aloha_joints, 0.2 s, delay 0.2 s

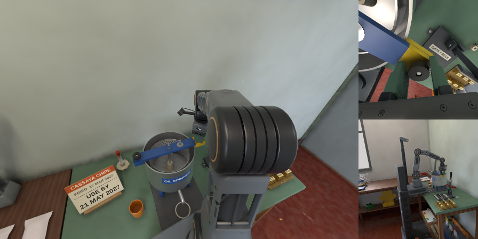R joints 27 3 116 0 61 112, 384 -164 266, -1 0 -100, 66 -75 -1, 36. Torso joints 580. Base. Head -27 40. Camera 16 128 749, 68 -35 -64, -45 -89 0
[0.467, 0.052, 2.028, -0.002, 1.068, 1.951, 0.38, 0.580, 0.000, 0.000, 0.000, -0.471, 0.699]

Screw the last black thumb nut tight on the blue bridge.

[0.467, 0.051, 2.029, -0.002, 1.068, 1.953, 0.00, 0.580, 0.000, 0.000, 0.000, -0.471, 0.699]
